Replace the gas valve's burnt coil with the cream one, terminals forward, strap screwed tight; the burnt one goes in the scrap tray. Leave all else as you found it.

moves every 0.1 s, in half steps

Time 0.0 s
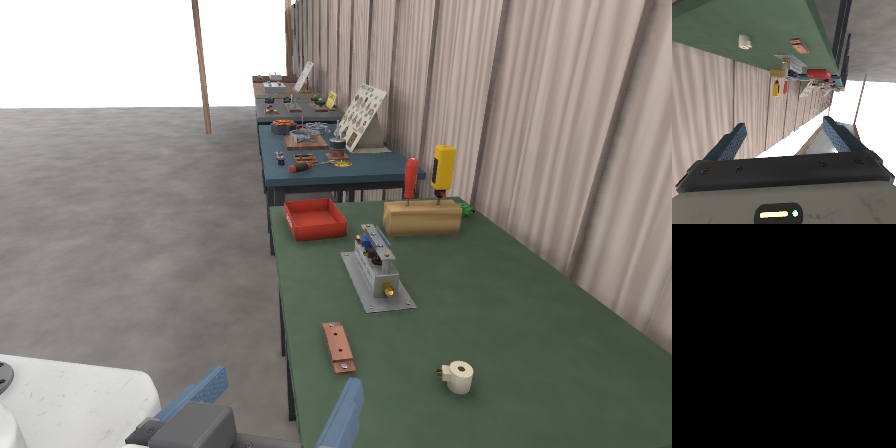C524 R492563315532516593406518529110e438472288

hold
R500494500
R500482500e500482500
R500466500e502464499
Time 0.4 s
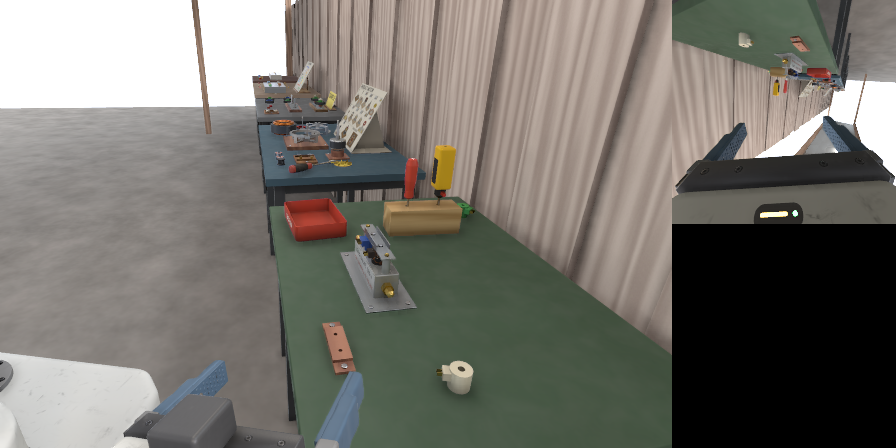C524 R492561315532516593406518529110e437471288

R500450500e498452501
R500444500e490450507
R500448500e494454505
R500454500e498456501
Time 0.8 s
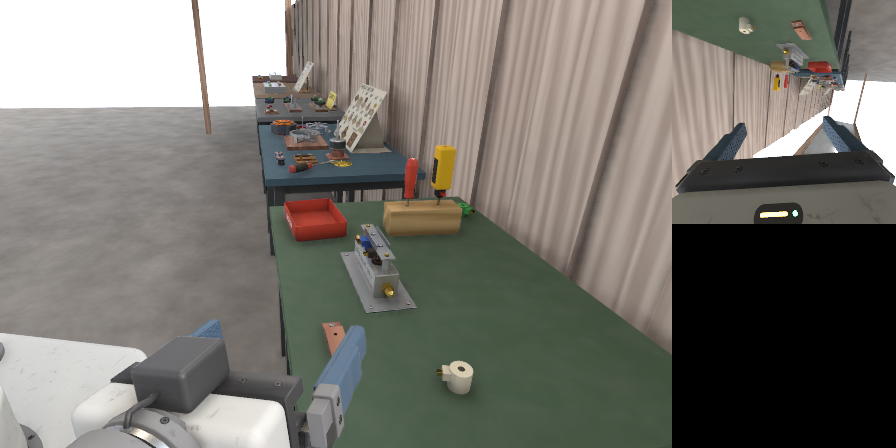C524 R492550315532517593406519529110e436461289

R500458500e502458499
R500460500e505458496
R498472501e512464489
hold
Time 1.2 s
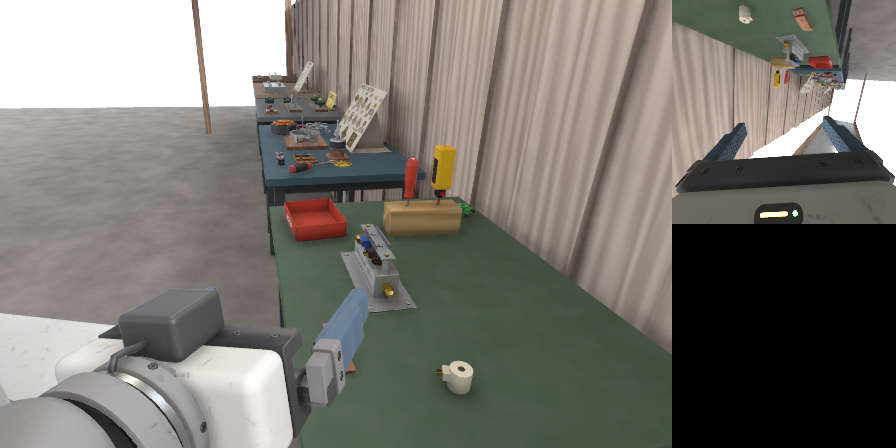C524 R492543315532516593406518529110e437452289

hold
R500500500
hold
hold
hold
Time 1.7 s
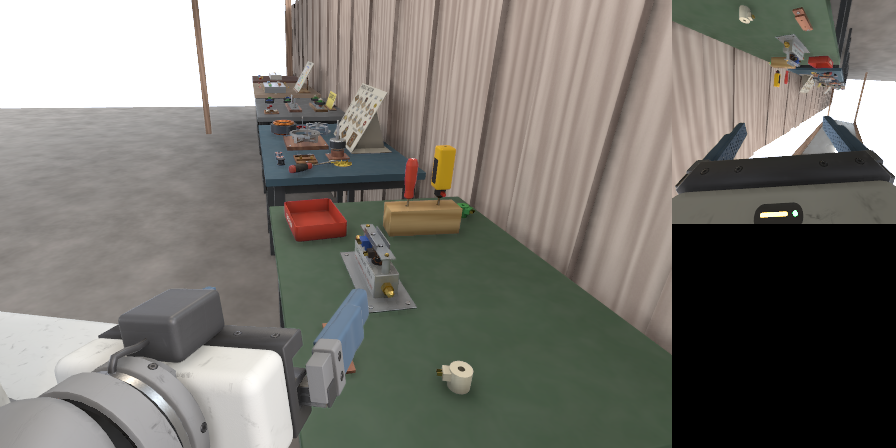C524 R492543315532516593406518529110e438452288

B500500504
B500500511
B500500521
B500500532
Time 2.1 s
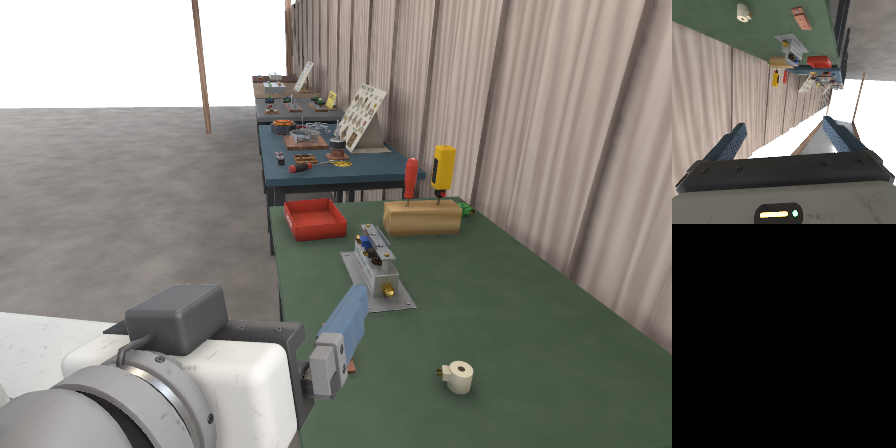C524 R492543316530516594406518527110e438452289

B500500542
B500500550
R501500502 B500501560
R500500503 B500501569
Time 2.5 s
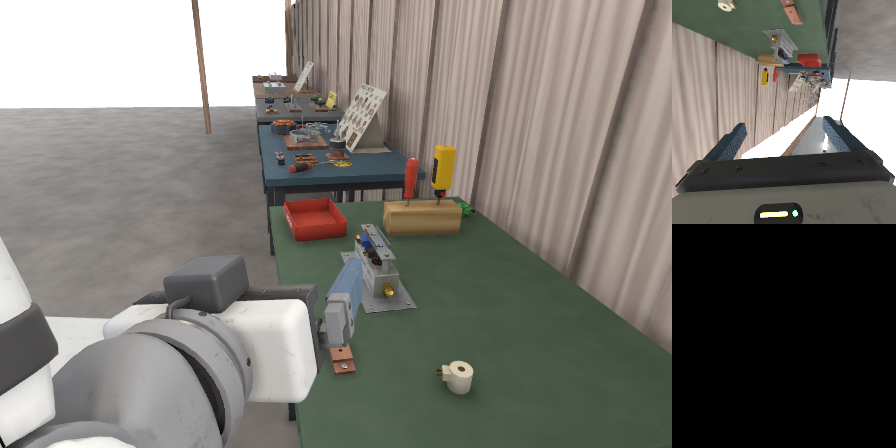C524 R491543326521516596403518518110e440452292

B501501577
B501502586
B500502593
B500502600
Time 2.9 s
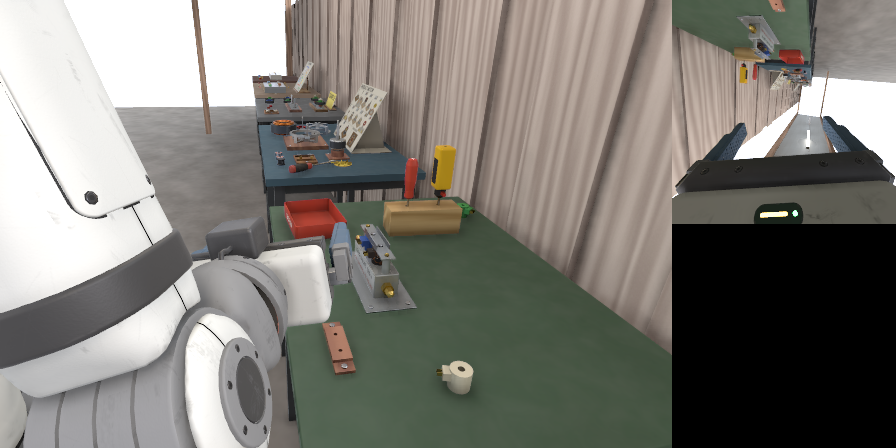C524 R487543341504516599402518501110e443452299

B500503606
R500500503 B501504610
R500500503500498500500 B500504615
R498498497 B500505618
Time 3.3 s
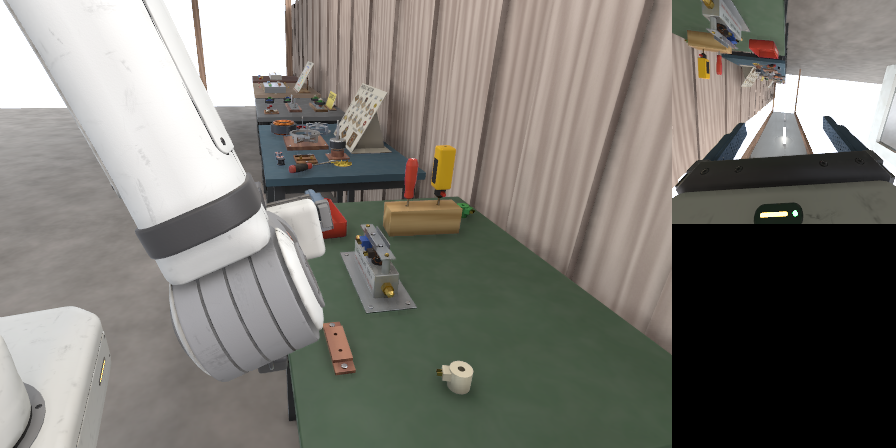C524 R478543360481516597404519478110e444452309

B501507619
B499506622
B499507626
B502512620
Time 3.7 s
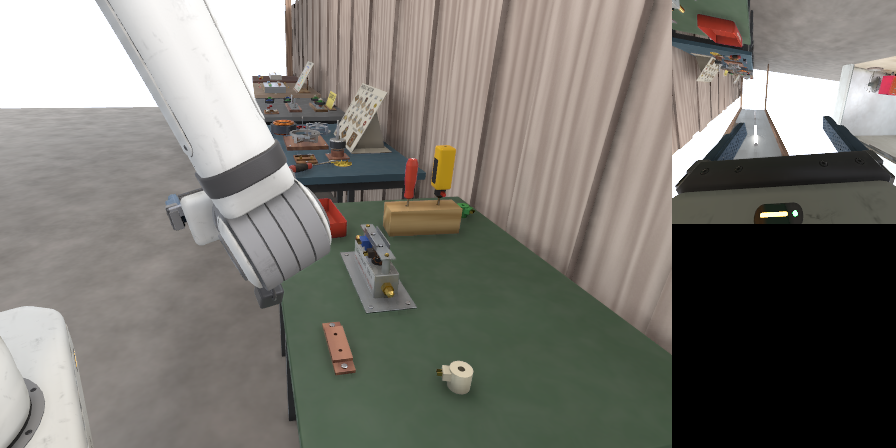C524 R463543380455516588414519453110e444452321

B501510613
B498506609
B502512605
B503514599
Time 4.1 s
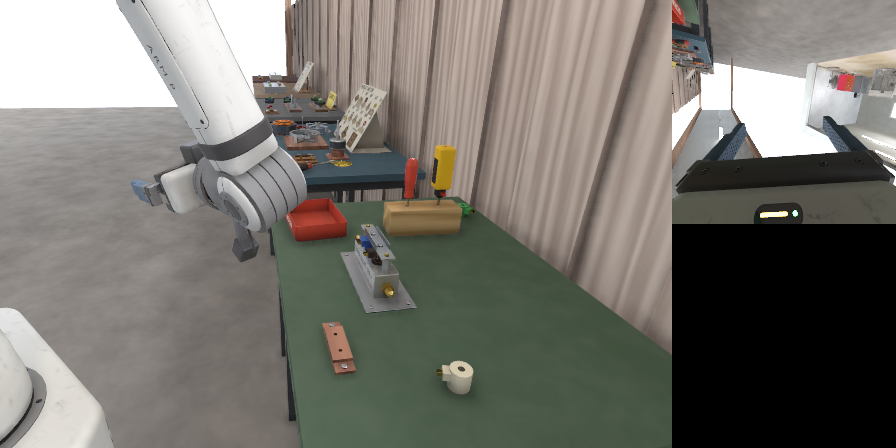C524 R442544396435517574429518432110e440452334

B501509593
B503511595
B505515584
B501510575
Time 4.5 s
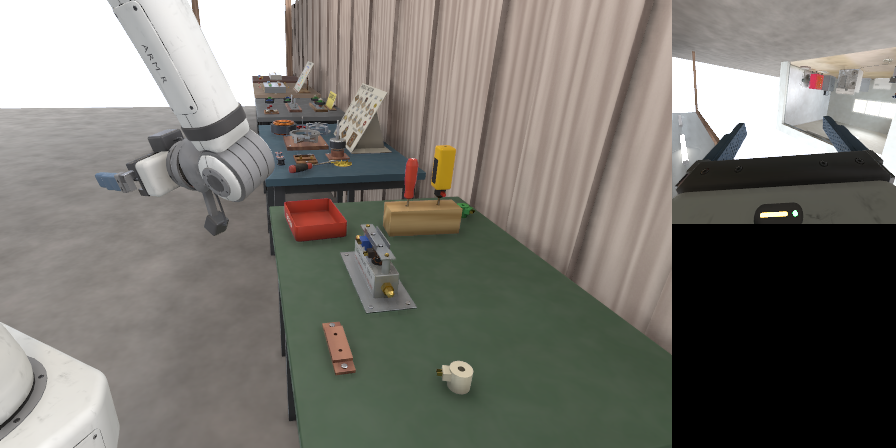C524 R422544406419517557446518418110e434452343

B500511577
B501515567
B499514565
B498513563
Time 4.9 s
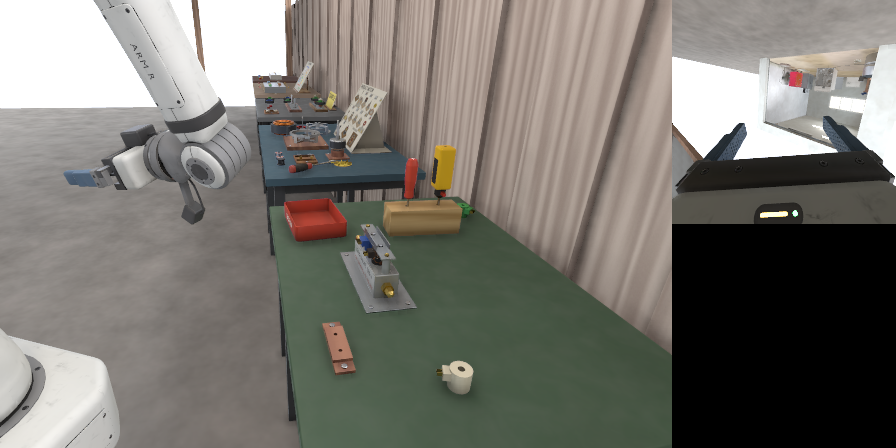C524 R410544408412517545458518411110e430452349

B500516553
R496504508 B500516544
R500502503500502500500 B498515537
B498516529
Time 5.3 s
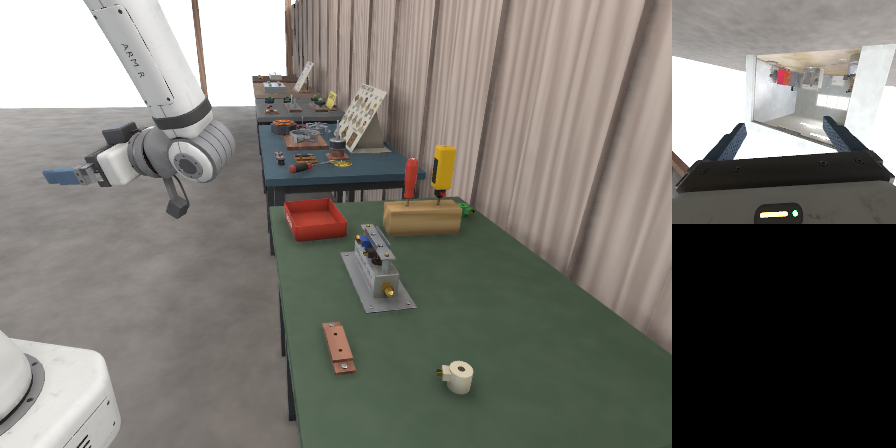C524 R401543408408516535468519407110e426452353

R500500500 B497517520
B497517513
B500517508
B505518504
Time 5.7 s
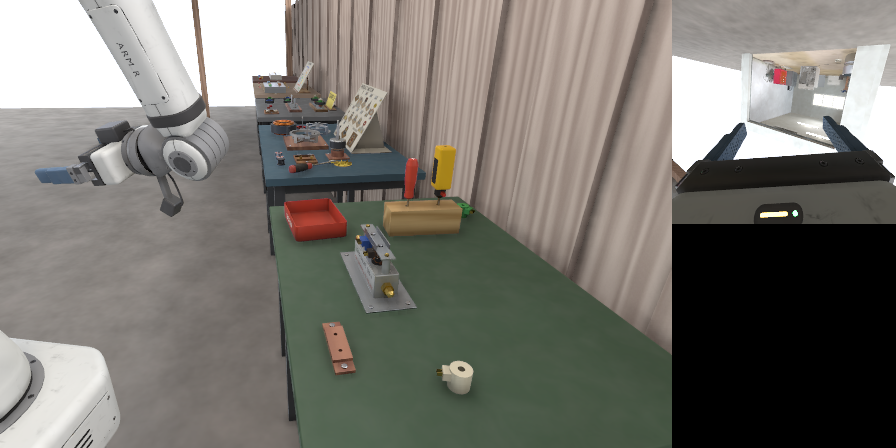C524 R397543409407516532471519406110e424452355

B511517499
B517516491
R503500500 B523516485
R502500503 B528515483
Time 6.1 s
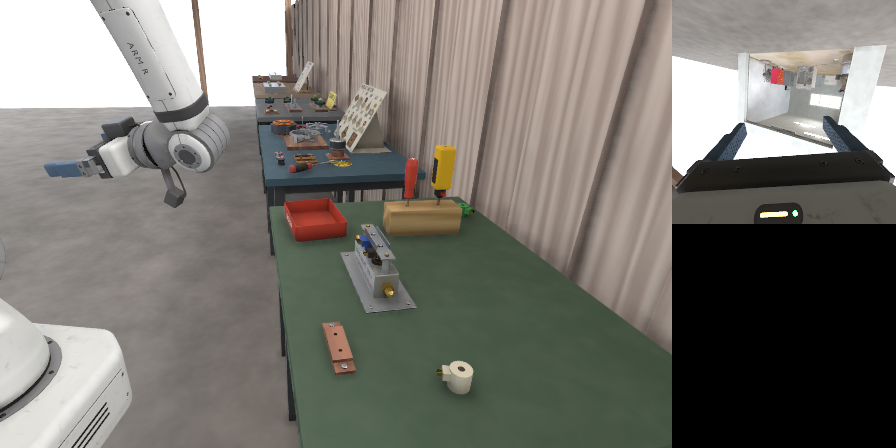C524 R396543418406516529474519405110e424452363

B532515483
B537514482
B541514482
B545513482
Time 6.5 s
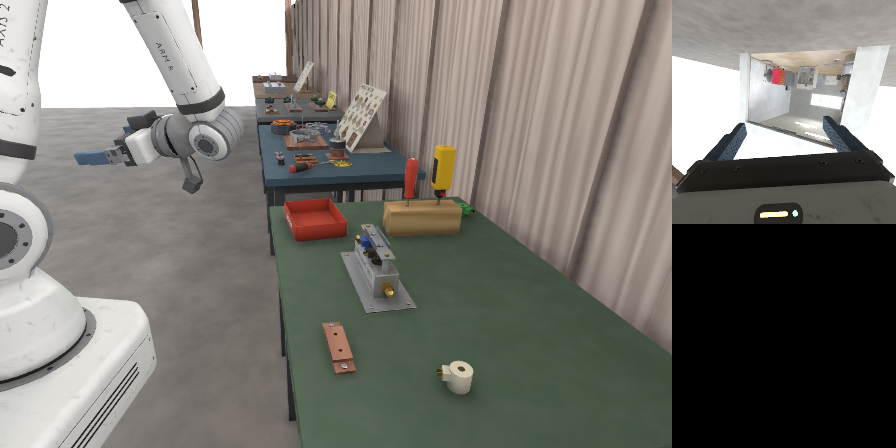C524 R398543435406516529474519405110e426452379

B548512482
B551512482
B553511482
B554510482
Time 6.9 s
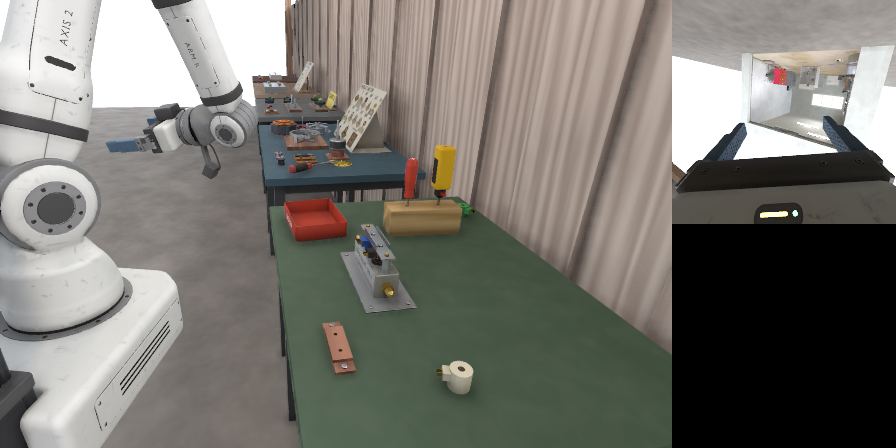C524 R400543457406516529474519405110e428452400

B554509482
B554509482
B553508482
B551507482
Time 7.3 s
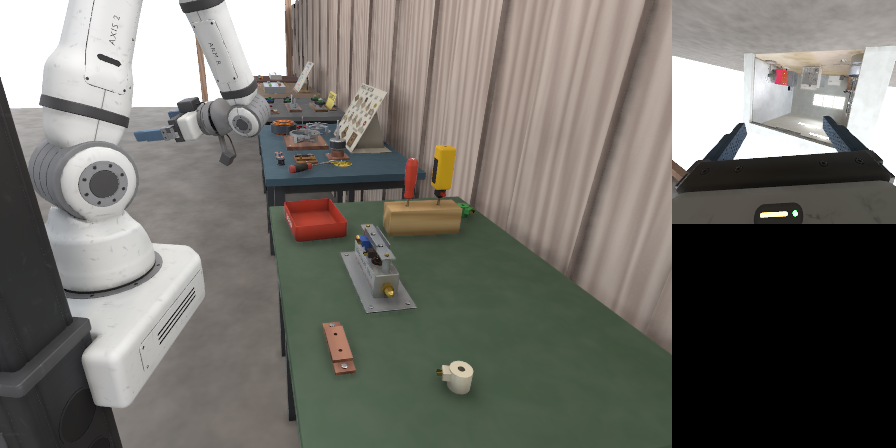C524 R402543480406516529474519405110e430452423

B549507482
B547506482
B543506482
B539505482
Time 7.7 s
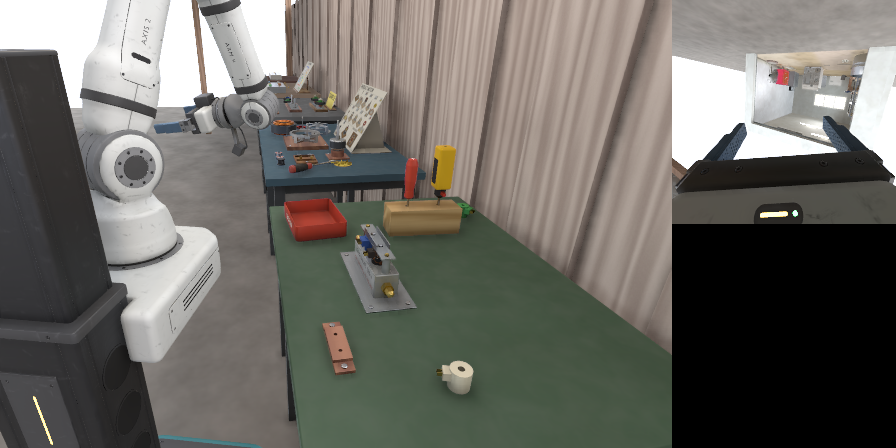C524 R404543497406516529474519405110e432452443

B534505482
B530504482
B525504482
B519504482
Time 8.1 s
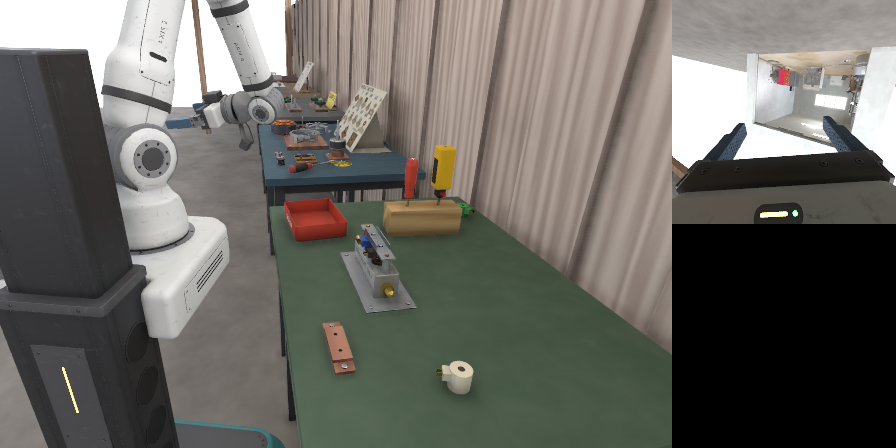C524 R405543511406516529474519405110e433452457

B513504482
B507504482
hold
hold
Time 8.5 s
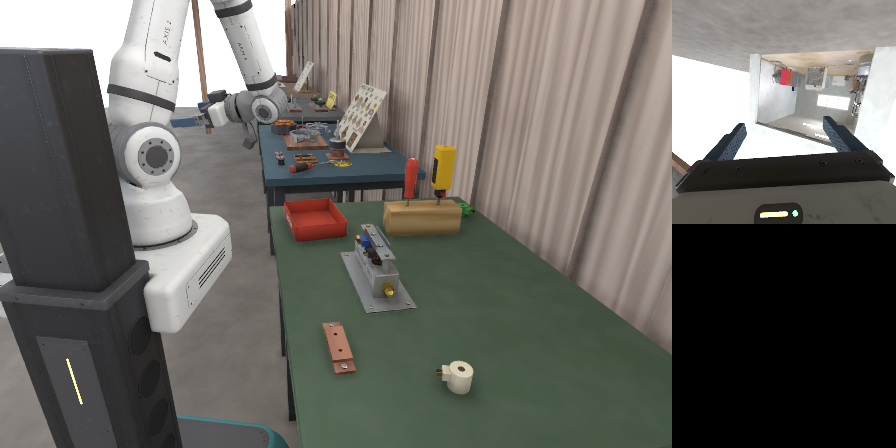C524 R407543514406516531472519406110e434452460

hold
hold
hold
hold
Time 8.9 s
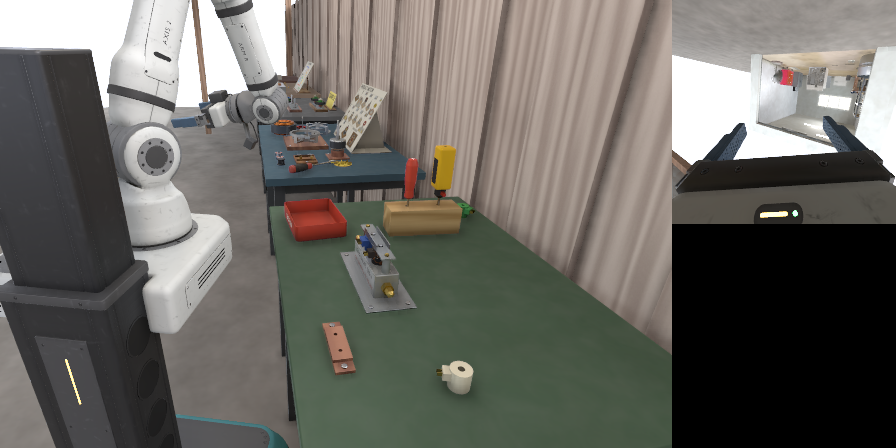C524 R407543514407516532472519406110e434452460

hold
hold
R518502497499500496464 B500500500
R539504496497500490500
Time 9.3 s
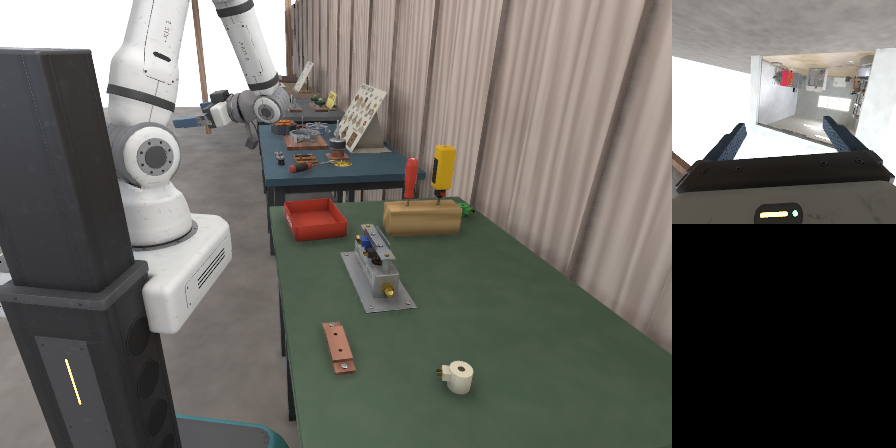C524 R410544514407518531472519406110e435452460

R572506494497500482500
R596508492497498475500
R611508488496498471500
R616510489496498471500
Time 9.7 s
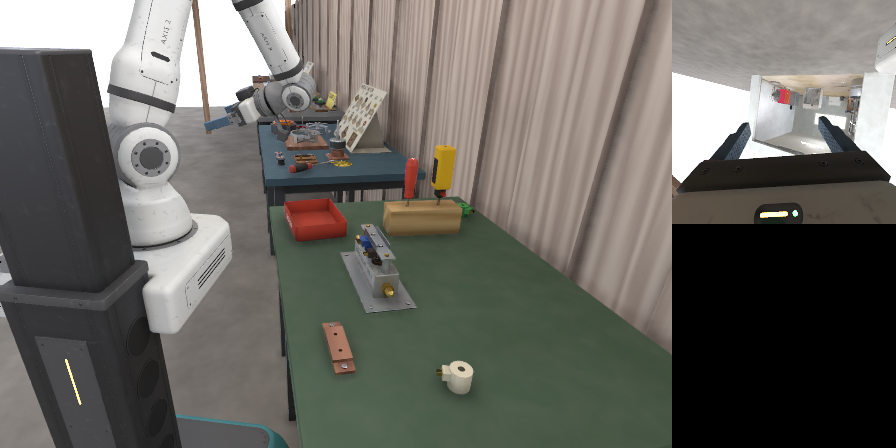C524 R429545512411534530476521405093e438452456

R616510489494498472500
R618510488493498470500
R618510488493498470500
R618510488495498469500
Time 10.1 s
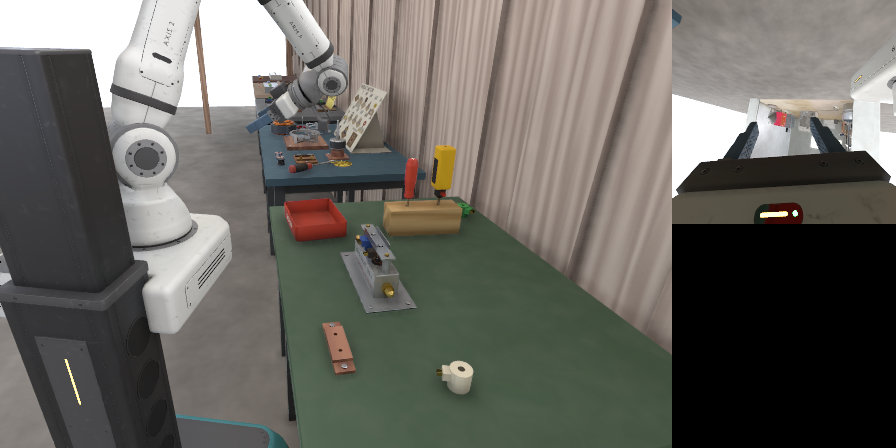C524 R453547510419553527482522404074e443453454

R619510490495498469500
R619510490493496470500
R618508488494496472500
R618508488494496472500
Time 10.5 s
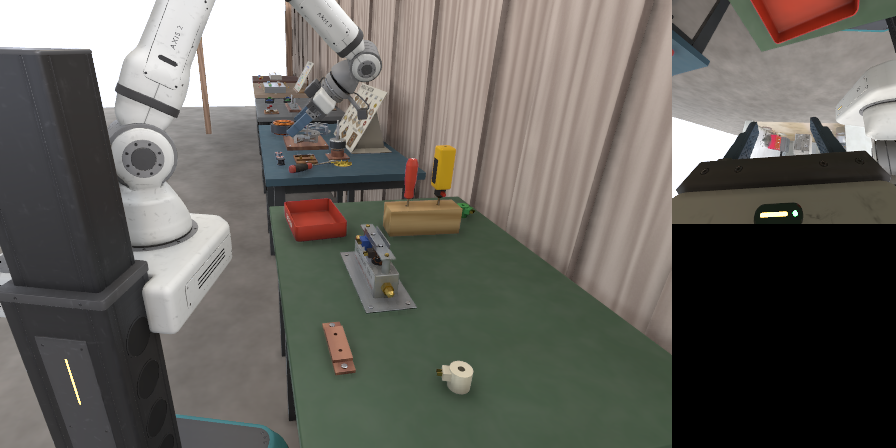C524 R477549508431569523488521403074e450456455

R619508487493496470500
R621508489493496470500
R621508489493496470500
R621508489493496470500
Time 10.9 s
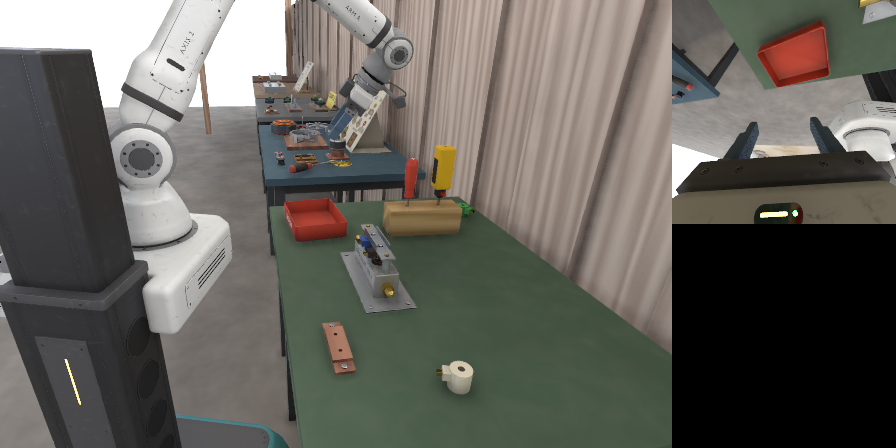C524 R502550505446582518495518402074e458460456

R621508489493496470500
R621508489493496470500
R621506489493496470500
R621506489493494470500
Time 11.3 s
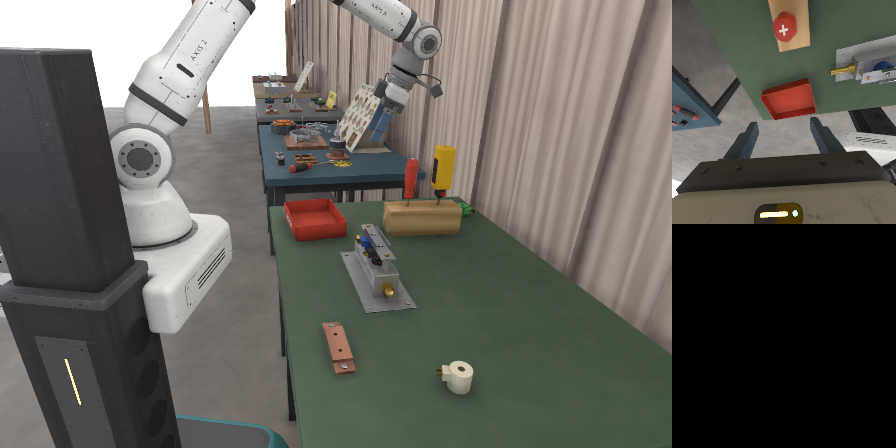C524 R526552503463592513501514401074e467465458

R621506489492494472500
R622506490492494472500
R623504489492496472500
R621504489492496472500
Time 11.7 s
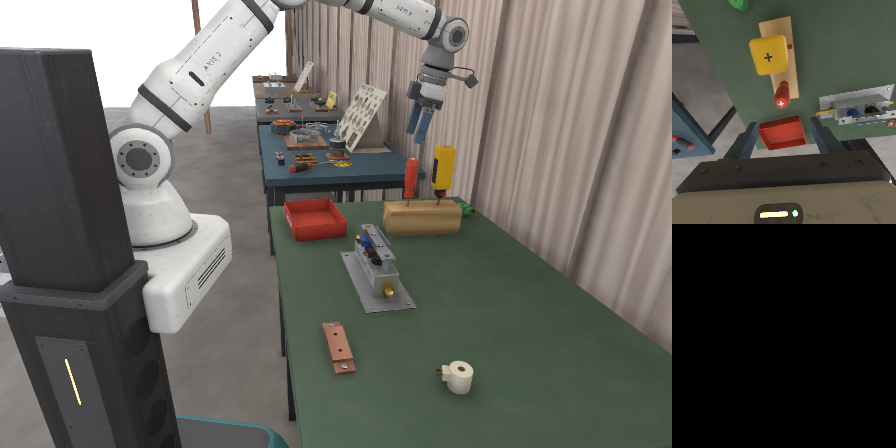C524 R551553500481598506507507400074e477474460

R621504489492494472500
R615504490492494472500
R591504493493496478500
R561502495495498484500
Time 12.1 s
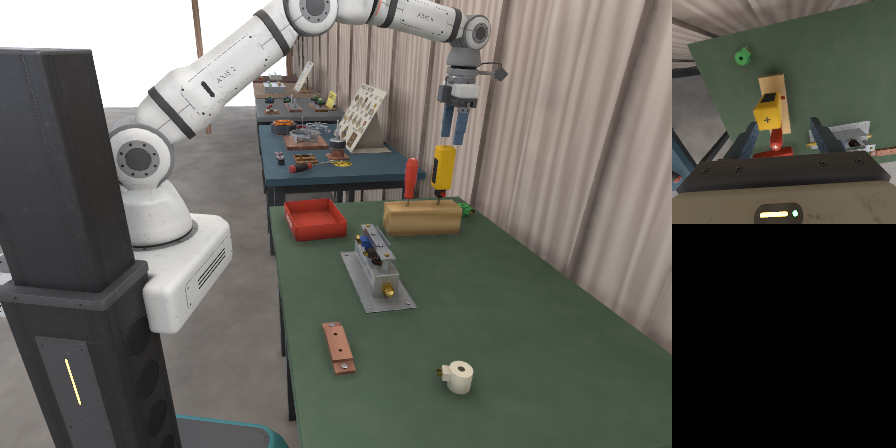C524 R571554498497600501510501401074e486485462

R529502499
hold
R501500502
hold
hold
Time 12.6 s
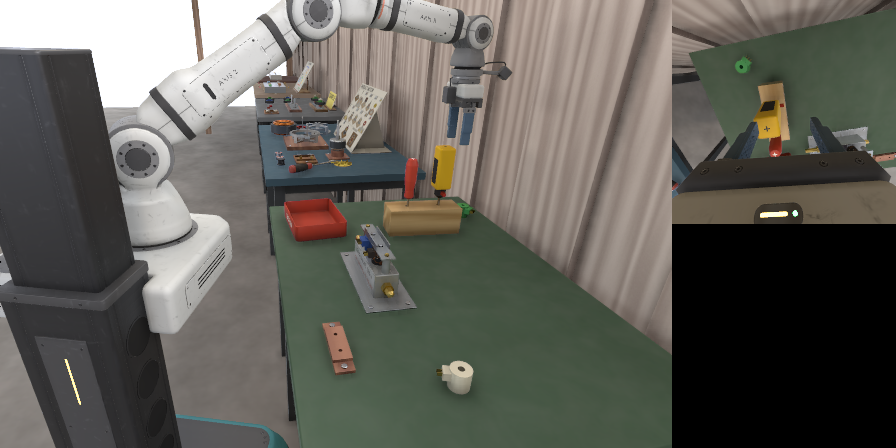C524 R574554498500600500511500401074e488487463

R496502508500498500500
R492504516500496500500
R490506520
R490508520500498500500
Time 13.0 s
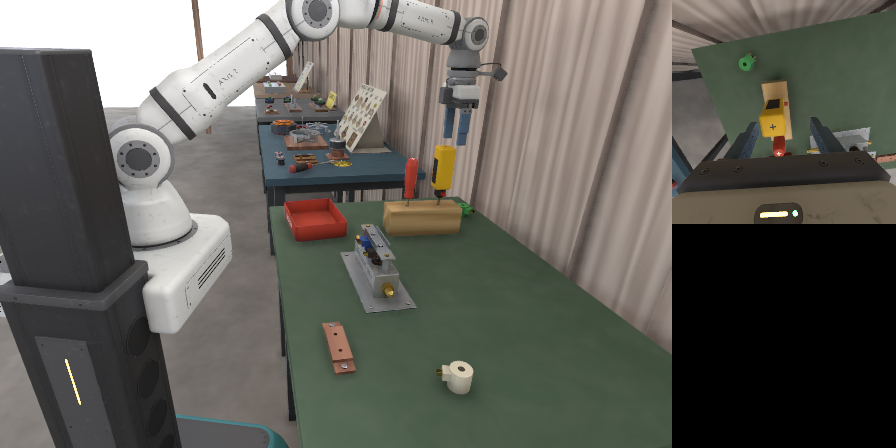C524 R572555501500600500512500401074e487487464

R489508518500498500500
R489508518500496500500
R490506520500496500500
R491508519500496500484
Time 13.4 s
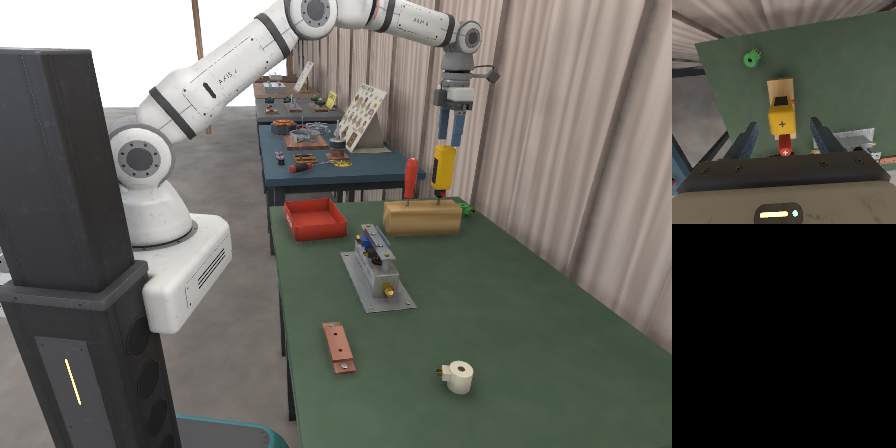C524 R570556505500600500515500401074e486486466

R494518512
R498532504
R500548500
R500558500
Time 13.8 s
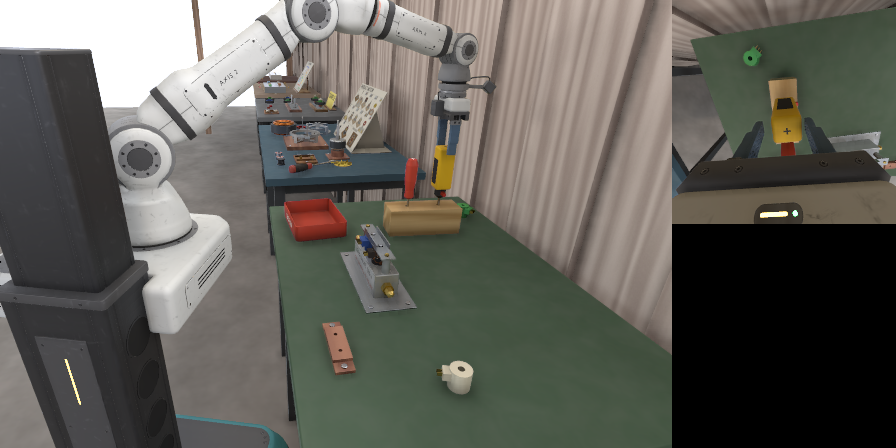C524 R570562506500600500515500401058e487487467

R500560500
R500554500
R500540500
R500524500500500500460
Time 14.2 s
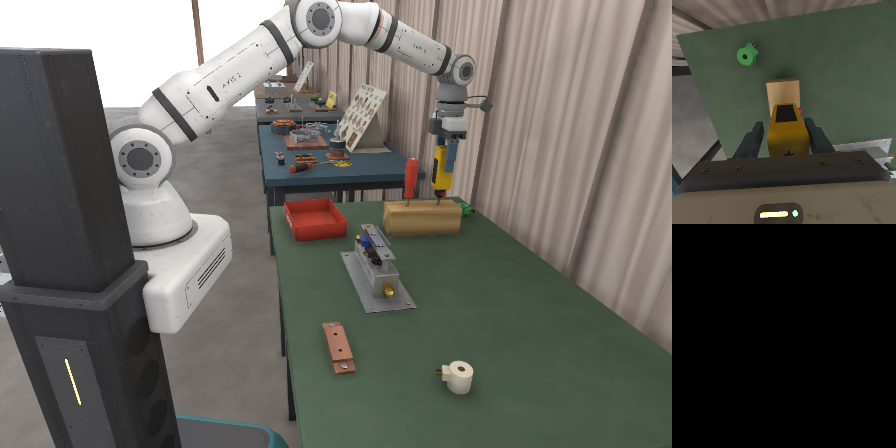C524 R570574506500600500515500401058e488490467

R499512498500500500460
R500506500500500500460
R500502500
hold
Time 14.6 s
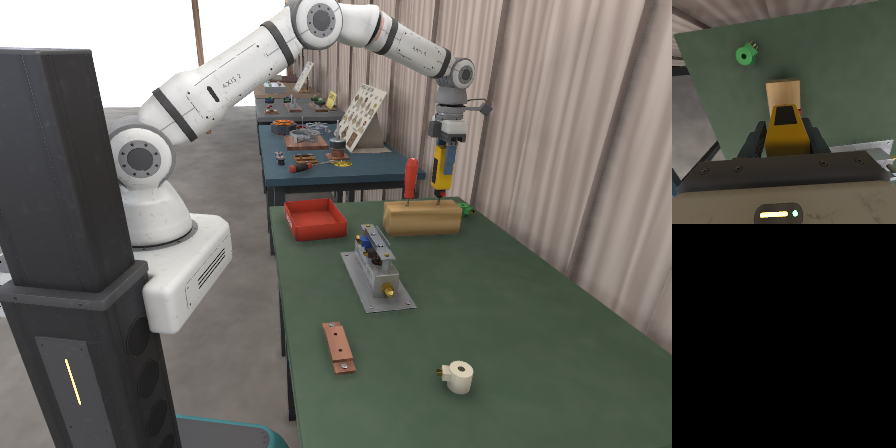C524 R569575506500600500515500401045e488491468

R500500500500500500460
R500500500500500500460
R500500500500500500490
R500500500500500500490
R500500500500500500490
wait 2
R500500500500508500500
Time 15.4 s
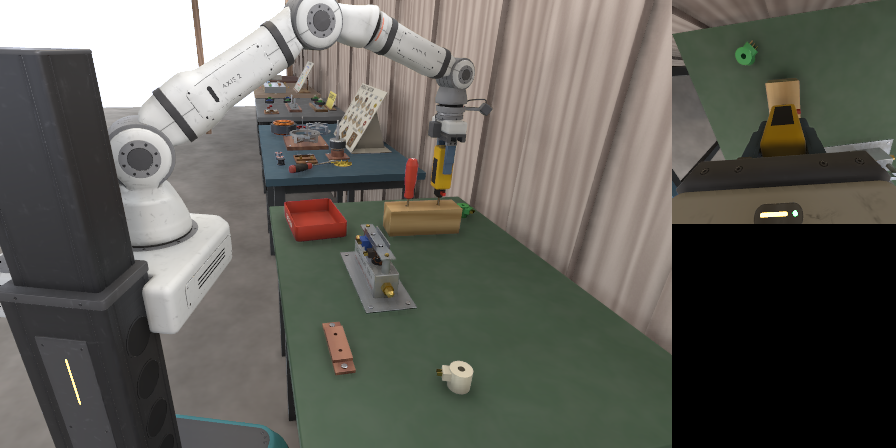C524 R569575506500600500515500401042e489491468

R500500500500520500500
R500500500502538499500
R500500500502552499500
R500500500502560499500
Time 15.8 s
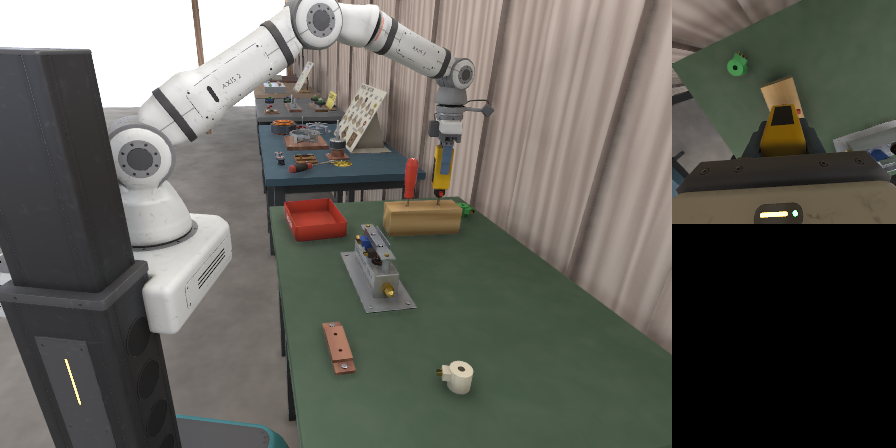C524 R569575506500600500486500401042e488490468

R501500502500564500500
R501500502502564499500
R500500500502564499500
R500500500502564499500
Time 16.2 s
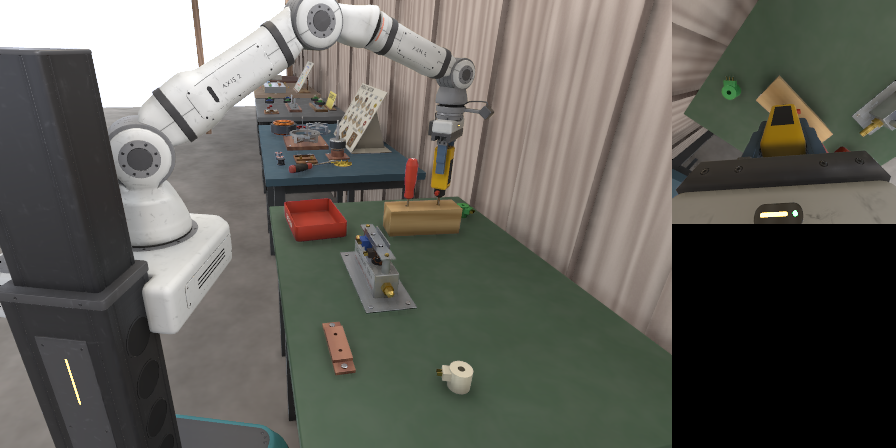C524 R569575506499600500444499417042e489491468

R500500503502560499500
R500500503502544499500
R500500503502528499532
R501500502502514499500
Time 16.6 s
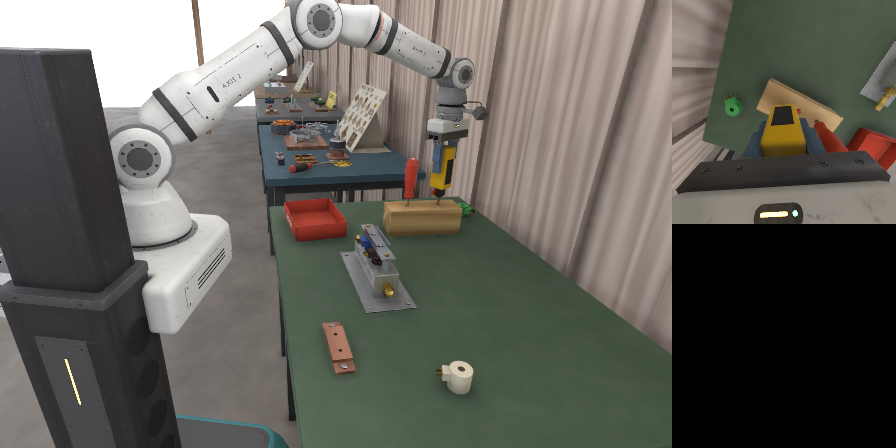C524 R569575506500600499423499436042e489491468

R501500502502506499500
hold
hold
hold
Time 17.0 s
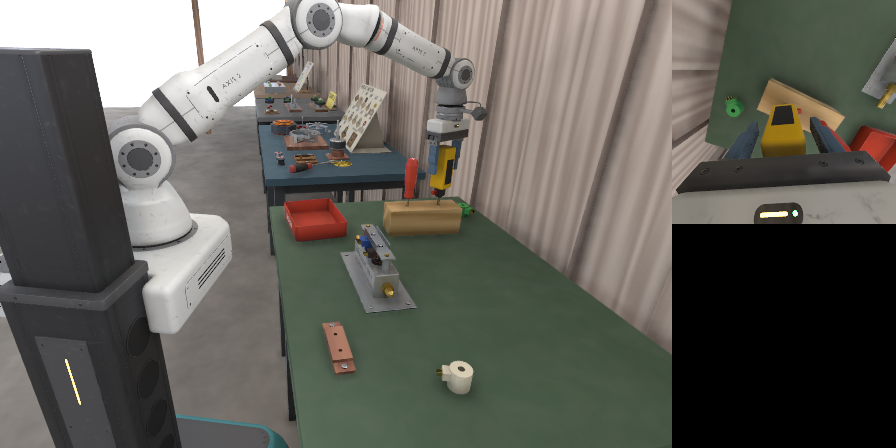C524 R569575506500600500422500437074e488490468

hold
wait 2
R502502496511502505516
R503504490523502511500
R506508478540504518500
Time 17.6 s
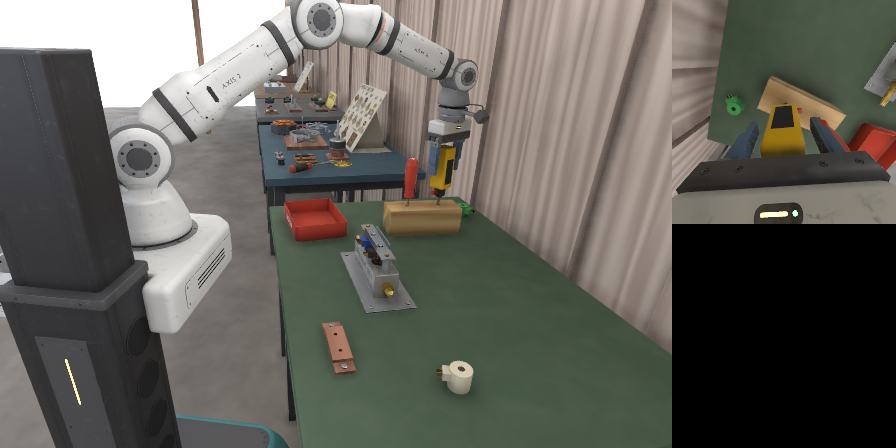C524 R570575506497600507421502438074e490491465

R510510473555504524500
R512508469562504527500
R513506471562504527500
R508504477548504522500
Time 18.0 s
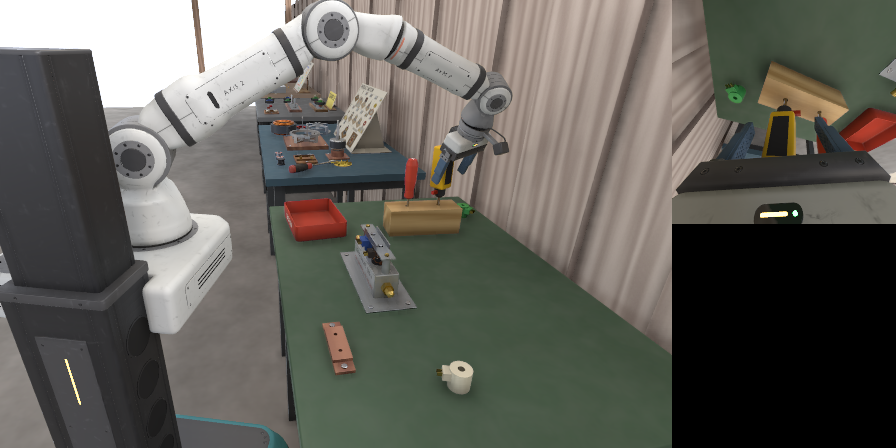C524 R572577500481587545418512443090e497496452

R505502484533502515500
R502500493518500507500
hold
R500498500501500502500
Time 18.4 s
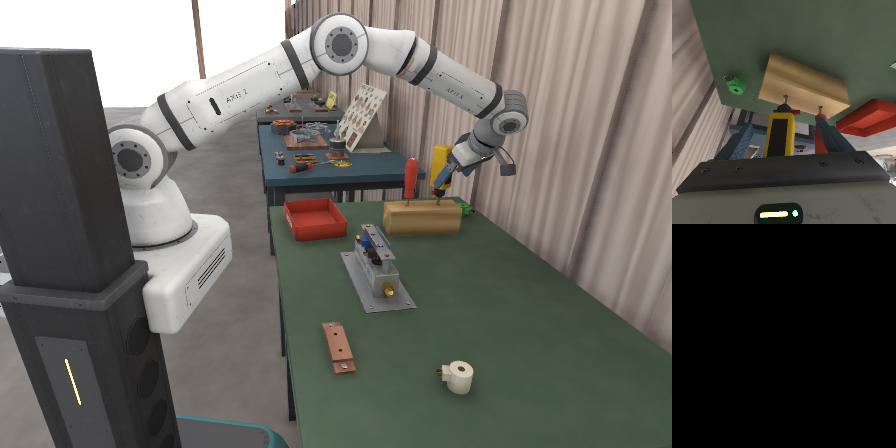C524 R573577498476578558417515446090e501500447

hold
hold
R498506507500500500488
R494512512
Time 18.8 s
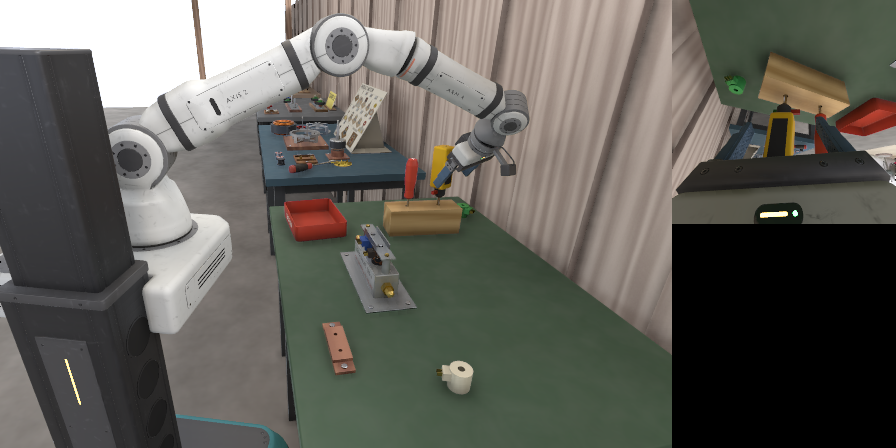C524 R573577498475577558417514446090e501501447

R489524523
R487530529
R484536536
R484534536
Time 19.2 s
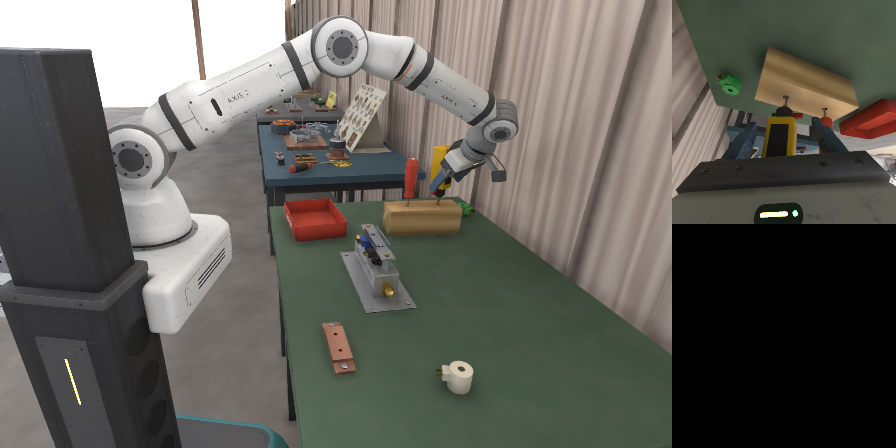C524 R571583503475577558417514446078e501502451

R489526525
R493516515500500500475
R496508508
hold
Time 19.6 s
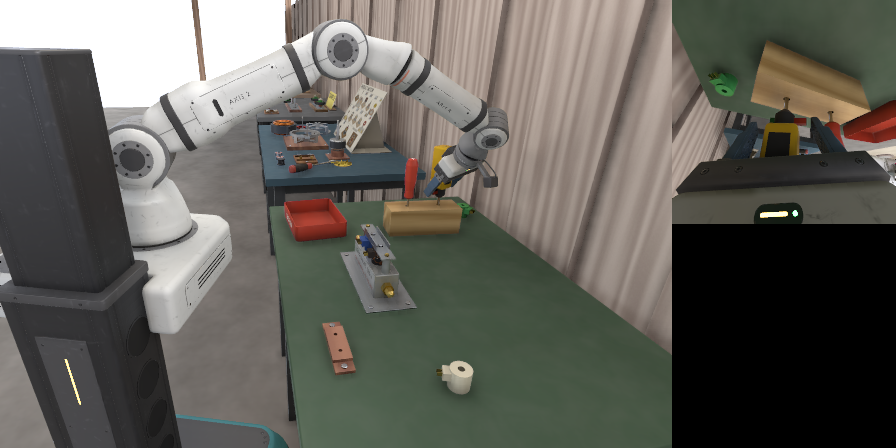C524 R569587507475578558417514446075e501503453

hold
hold
R500500500
hold
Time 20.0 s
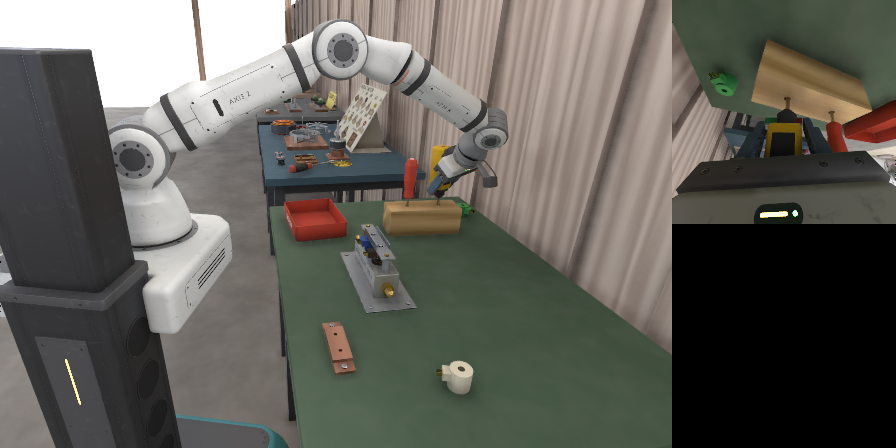C524 R569587508475578558417514446053e501503453

hold
hold
hold
R499492498500500500521
